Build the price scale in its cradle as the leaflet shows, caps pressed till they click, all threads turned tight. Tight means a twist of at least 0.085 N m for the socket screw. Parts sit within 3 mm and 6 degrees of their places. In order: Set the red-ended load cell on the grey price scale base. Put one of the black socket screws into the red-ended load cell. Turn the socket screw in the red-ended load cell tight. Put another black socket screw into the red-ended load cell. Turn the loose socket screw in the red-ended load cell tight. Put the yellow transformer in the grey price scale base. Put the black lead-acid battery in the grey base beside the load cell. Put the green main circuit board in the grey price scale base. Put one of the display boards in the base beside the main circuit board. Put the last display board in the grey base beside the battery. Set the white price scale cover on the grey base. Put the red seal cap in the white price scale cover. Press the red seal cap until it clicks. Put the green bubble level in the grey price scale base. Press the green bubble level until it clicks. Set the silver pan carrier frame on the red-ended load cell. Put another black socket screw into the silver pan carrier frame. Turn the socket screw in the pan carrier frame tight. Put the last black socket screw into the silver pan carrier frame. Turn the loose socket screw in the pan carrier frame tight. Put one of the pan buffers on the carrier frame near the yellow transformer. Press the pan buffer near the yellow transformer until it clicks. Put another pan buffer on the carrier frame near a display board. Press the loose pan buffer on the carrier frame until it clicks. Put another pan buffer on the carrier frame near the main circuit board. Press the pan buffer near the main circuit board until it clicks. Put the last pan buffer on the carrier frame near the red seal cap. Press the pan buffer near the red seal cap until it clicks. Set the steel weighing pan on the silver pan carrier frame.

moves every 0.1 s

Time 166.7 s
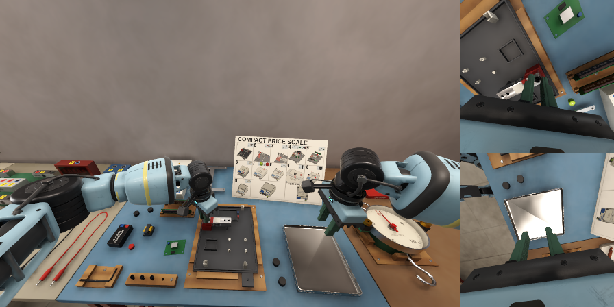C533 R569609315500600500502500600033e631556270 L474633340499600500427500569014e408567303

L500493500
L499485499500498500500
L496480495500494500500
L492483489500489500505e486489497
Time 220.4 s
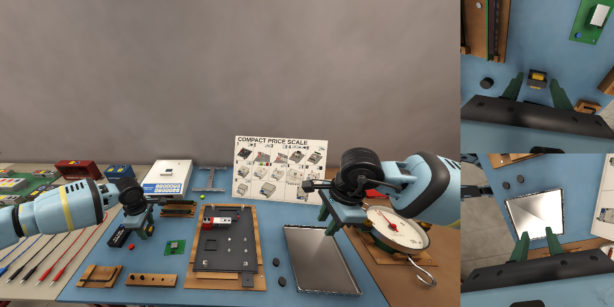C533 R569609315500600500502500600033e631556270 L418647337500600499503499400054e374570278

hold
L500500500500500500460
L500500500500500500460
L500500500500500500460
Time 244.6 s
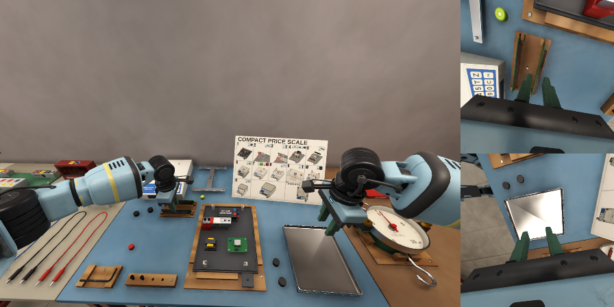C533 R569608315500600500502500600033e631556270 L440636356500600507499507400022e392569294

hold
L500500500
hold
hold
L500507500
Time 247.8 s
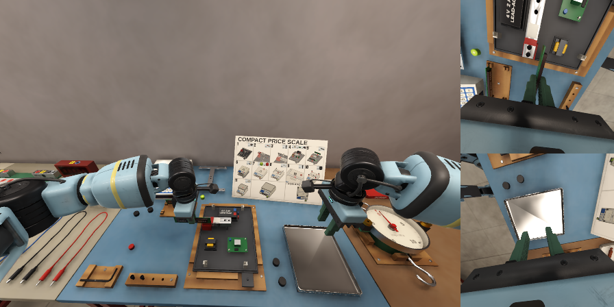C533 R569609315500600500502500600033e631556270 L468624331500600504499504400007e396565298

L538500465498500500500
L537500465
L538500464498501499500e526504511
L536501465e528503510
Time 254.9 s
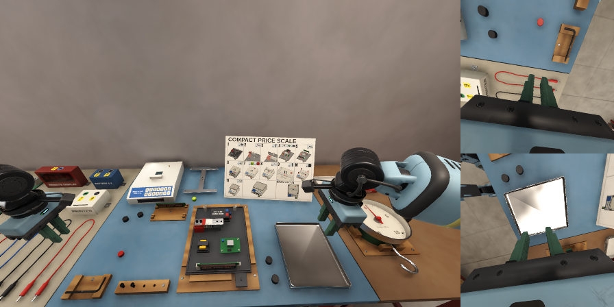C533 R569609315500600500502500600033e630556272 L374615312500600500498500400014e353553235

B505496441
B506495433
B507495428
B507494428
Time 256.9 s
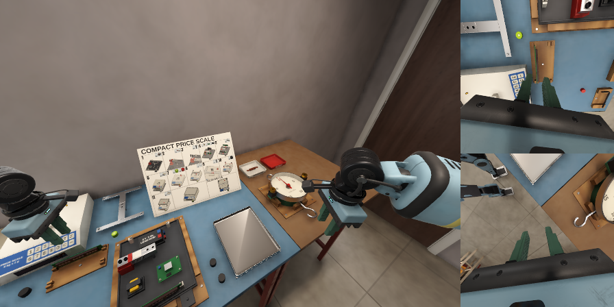C533 R569609315500600500502500600033e631556270 L373617312500600501527501404022e354553238

L500506499500471500500
L500505500500470500500
L499506500501470500500
L499506500501470500500
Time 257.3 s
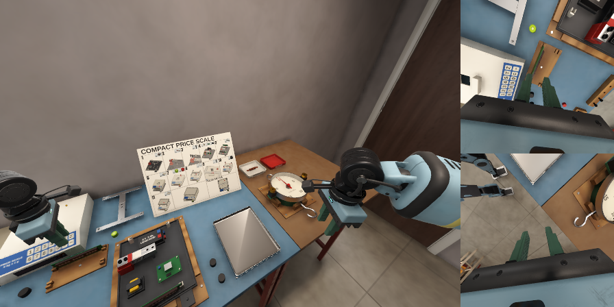C533 R569609315500600500502500600033e631556270 L373619312500600501566501425022e354553238

L499506499500470500500
L499506500500470500500
L499506500501470500500
L500506500501470500500
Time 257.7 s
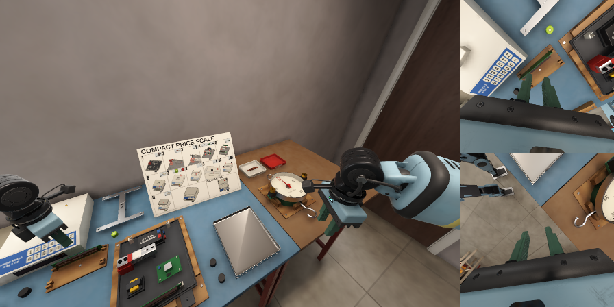C533 R569609315500600500502500600033e631556270 L373622312499600502592501462022e354554238

L500506499501470500500
L499506500501470500500
L499506500501469500500
L499506500501470499500
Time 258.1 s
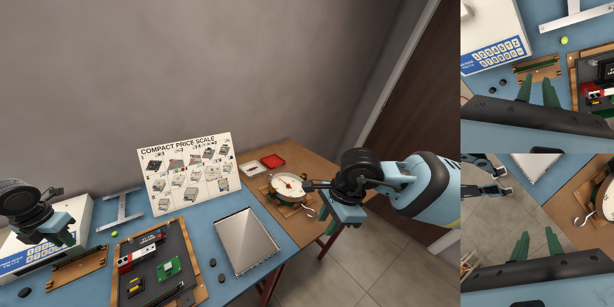C533 R569609315500600500502500600033e631556270 L373625312499600503600501506022e354554237

L499506499501470499500
L499506499501470499500
L500506500501470499500
L499506500500470500500
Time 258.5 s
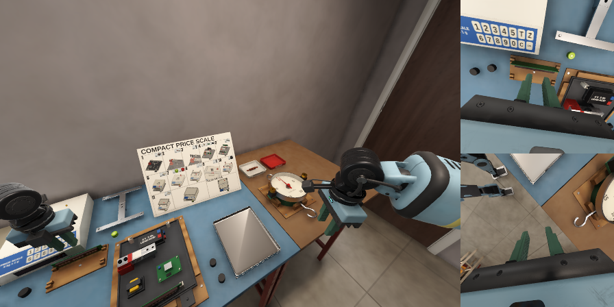C533 R569609315500600500502500600033e631556270 L372627312499600504590499544022e354554237

L499506500500470500500
L499506500501470499500
L499506499502469499500
L499506499501470499500
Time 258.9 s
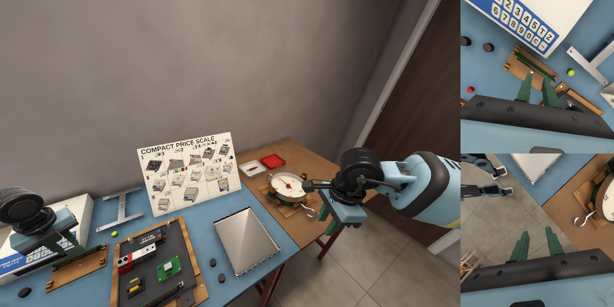C533 R569609315500600500502500600033e631556270 L372630312498600504556497583022e354555237

L500506500501470499500
L500506500501470499500
L500506500502470499500
L499506500502471499500
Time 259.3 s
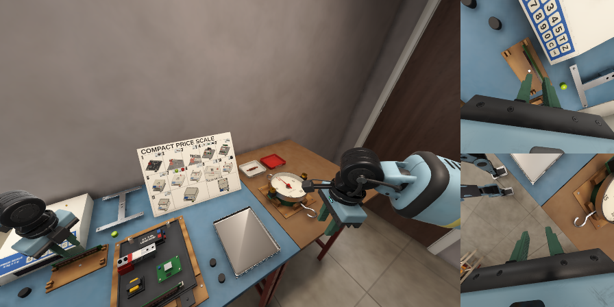C533 R569609315500600500502500600033e631556270 L372632312498600506514495599022e354555237

L499505500501470499500
L499506500501470499500
L499506500501471499500
L499505499501473499500
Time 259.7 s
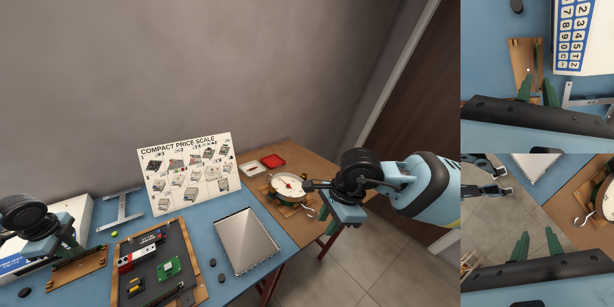C533 R569609315500600500502500600033e631556270 L371635312497600506476494597022e354555238

L499505499501477499500
L500505500501484499500
L500505500500491500500
L500503500500496500500
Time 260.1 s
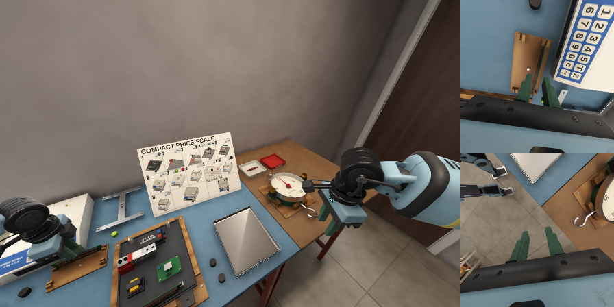C533 R569609315500600500502500600033e631556270 L371637311497600506452493587022e354556238

hold
hold
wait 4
L499500500
hold
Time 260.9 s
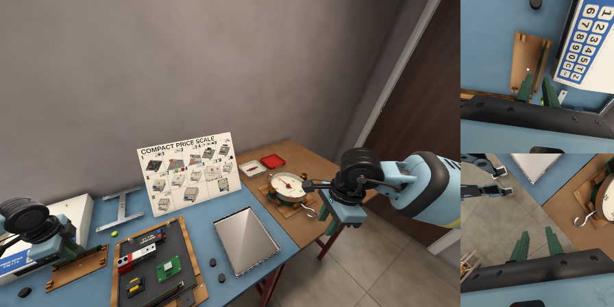C533 R569609315500600500502500600033e631556270 L371637311497600506451493587022e354556238

hold
hold
L500506499
L500511499
L500513500
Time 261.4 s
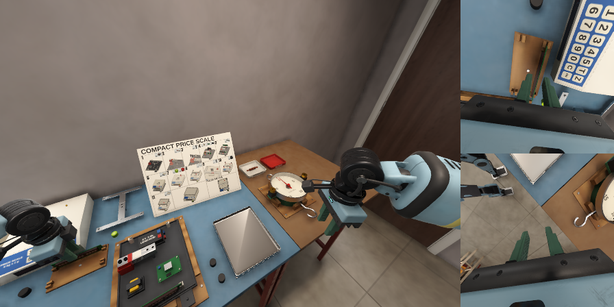C533 R569609315500600500502500600033e631556270 L371639311497600506451493587022e354557238

L500511500
L500507500
hold
hold
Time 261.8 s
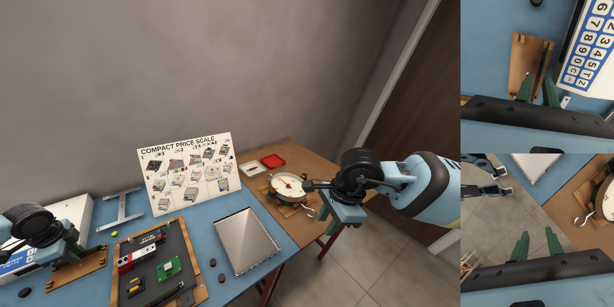C533 R569609315500600500502500600033e631556270 L371643311497600506451493587022e354558239

L500500500500500500478
hold
hold
hold
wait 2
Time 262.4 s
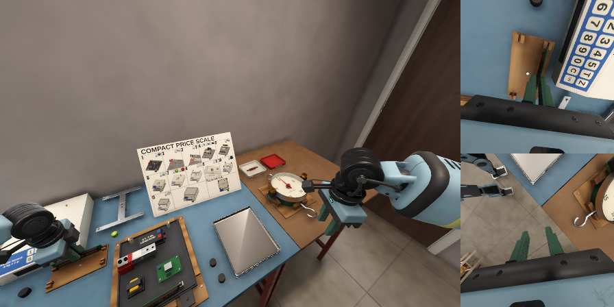C533 R569609315500600500502500600033e631556270 L371643311497600506451493587007e354558239

L500492500
L500484500500501500500
L502477501500504500500
L505475502500508500500
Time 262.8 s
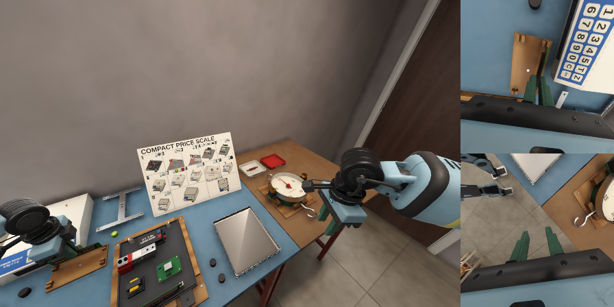C533 R569609315500600500502500600033e631556270 L371638311497600506452493588007e354556238

L509481504500515500500
L512491506500521500500
L516496507500527501500
L517497507500529501500
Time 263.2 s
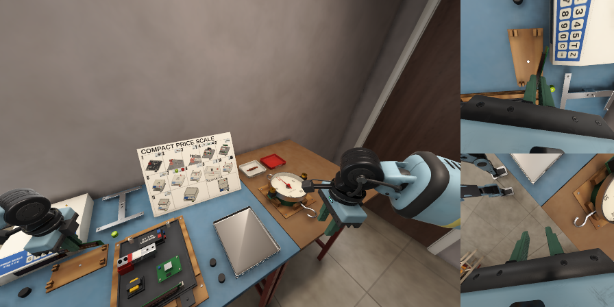C533 R569609315500600500502500600033e631556270 L376631314498600507482493598007e354556239

L518497507500530500500
L518498508501530500500
L517498507501530500500
L518498507500531500500
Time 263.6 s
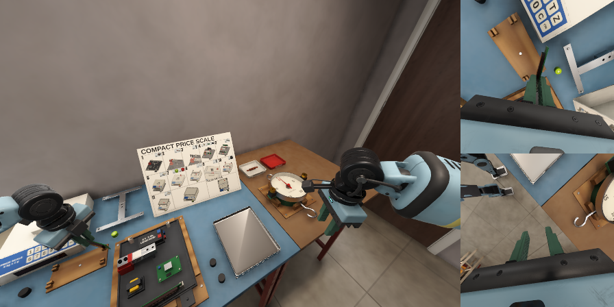C533 R569609315500600500502500600033e631556270 L384630317501600508527492596007e355558243

L518498507500531501500
L518498508500530501500
L518497507500530501500
L517497507500530500500e504502513
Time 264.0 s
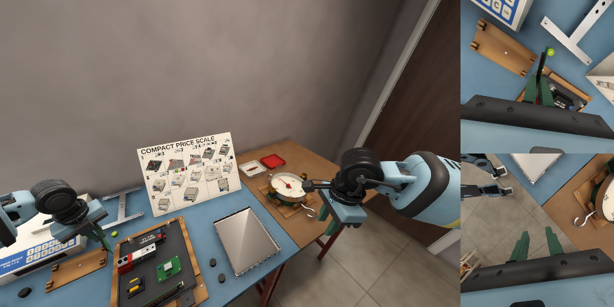C533 R569609315500600500502500600033e631556270 L392629320503600507567493574007e356560248

L517498507500531500500e504501513
L518498507500531501500
L518498507500530501500
L518497507500530501500
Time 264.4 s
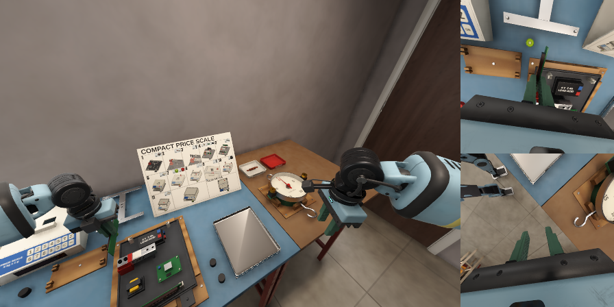C533 R569609315500600500502500600033e631556270 L398628323504600505591494541007e359562254

L517497507500531501500
L517498507500531502500
L517498507500530502500
L517498507500530501500
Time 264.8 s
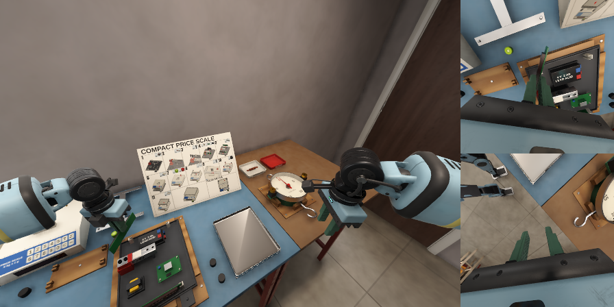C533 R569609315500600500502500600033e631556270 L407627326504600503600497491007e362564261

L517497507500531501500
L517497507500531502500e509500517
L517497507500530502500
L517498507499530501500
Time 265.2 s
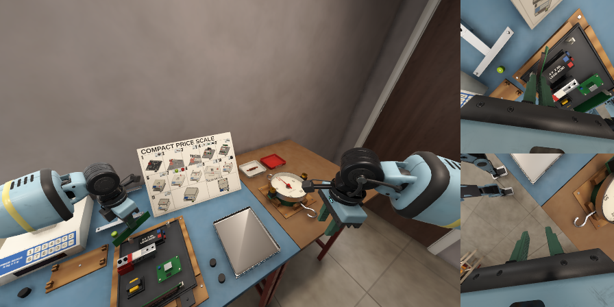C533 R569609315500600500502500600033e631556270 L414626329502600501585499448007e366565268

L517498507499530501500
L516499507500529501500
L513504506500524501500
L509511504500517501500
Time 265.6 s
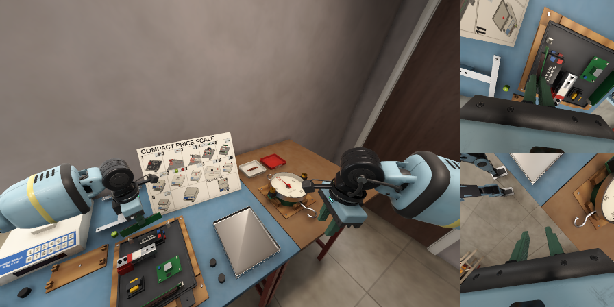C533 R569608315500600500502500600033e631556270 L421626332500600500557500418007e370566274

L505516501500510500500
L502516500500504500500
L501509500
L501503500
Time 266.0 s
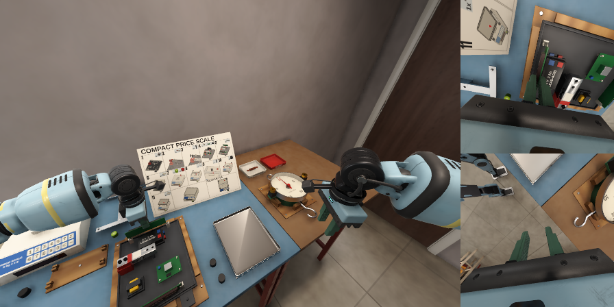C533 R569608315500600500502500600033e631556270 L422632333500600500549500413007e372569275

hold
hold
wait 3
L501501502501501500500
L501502503
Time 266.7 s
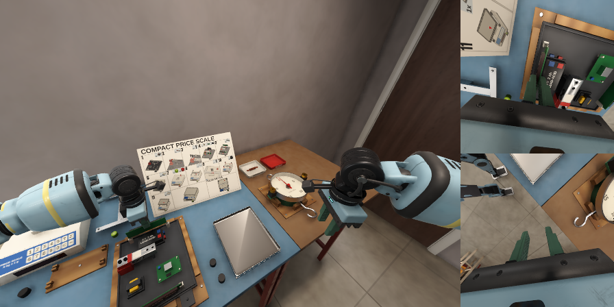C533 R569608315500600500502500600033e631556270 L423632333500600500548500413007e372569276

L501505502
L501508501
L500510500
L500511499
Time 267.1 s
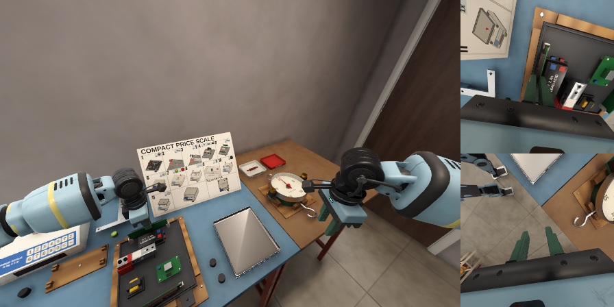C533 R569608315500600500502500600033e631556270 L423635334500600500548501413007e372570276

L500511499
L500510500
hold
hold
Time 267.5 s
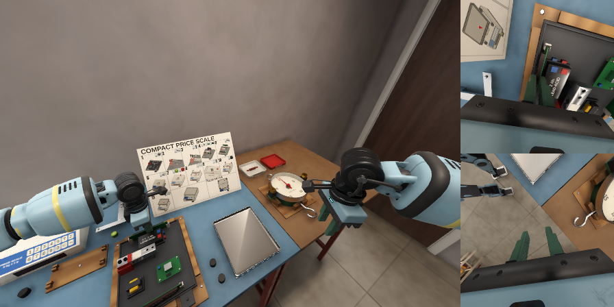C533 R569608315500600500502500600033e631556270 L423639333500600500548500413007e373572276

L500500500
hold
R500500500500499500500
R498500500500495500500 L500501500
R495500501500490500500 L500502500500500500510
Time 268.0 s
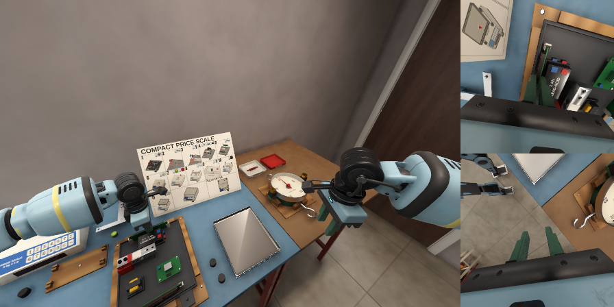C533 R568608315500600500497500600033e631556270 L423639334500600501548501413009e373572276

R492500502500482500500 L500502500500500500507
R489500503500475500500 L500500499
R487500503500471500500 L500494500e499494501
R486500503500469500500 L498486500
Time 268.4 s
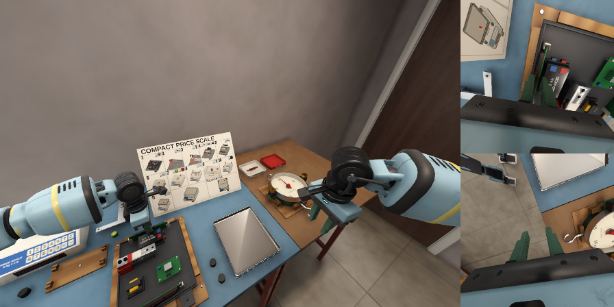C533 R564608316500600500460500592033e628556274 L423637333500600501548501412014e373571276

R486500503500468500500 L489479501
R486501503500468500500 L478478499500500500520
R486500503501468500500e491498510 L465483499
R486500503501468500500e491497510 L454491499499499500500
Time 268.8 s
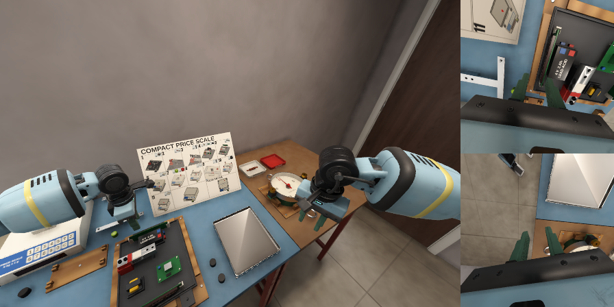C533 R558609318500600500422500563033e624557279 L411630333500600501549501413034e368566271

R486500503500468500500e491498510 L448495499
R486500503500468500500 L447495499
R487499503500469500500 L448495499
R487500503500469500500 L448495499500499500500
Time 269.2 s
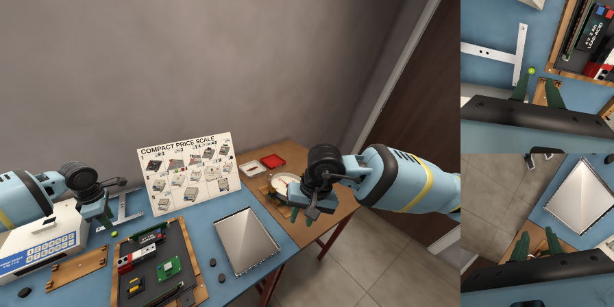C533 R552609319500600500402500520033e620556283 L388627332500600500549500413034e362563262

R487501503500469500500 L448496499
R486500503500468500500 L447495499
R486500504500468500500 L447495499
R486500504500468500500 L447495499500499501500
